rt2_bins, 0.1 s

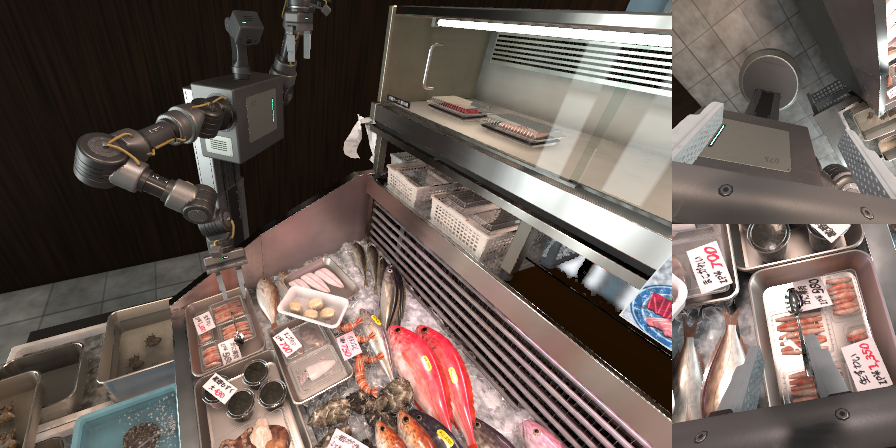R 360 -593 189, 42 -35 -84, -70 -71 -5, 40. L 313 -49 752, 0 0 -100, 0 -100 0, 110. Camera 815 -1134 877, -24 80 -55, 94 33 6

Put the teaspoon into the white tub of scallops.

0 129 124 120 129 128 127 177 128 128 128 128 128 128 0
